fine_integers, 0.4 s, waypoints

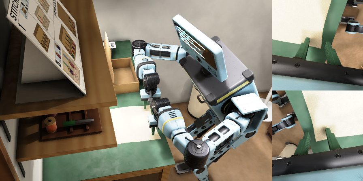R 392 -128 25, -1 2 -100, 99 -16 -1, 40. L 419 71 31, -1 0 -100, -99 15 1, 40. Base. Camera 904 947 1255, -27 -68 -68, -94 32 5
39163,-12799,2502,-23779,-20224,-28,4031,41940,7092,3141,20419,-23746,-76,3963,0,0,0

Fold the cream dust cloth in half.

39146,-12836,1294,-23781,-20224,-29,4031,41893,7087,1755,20461,-23711,-49,3963,-3,1,-1
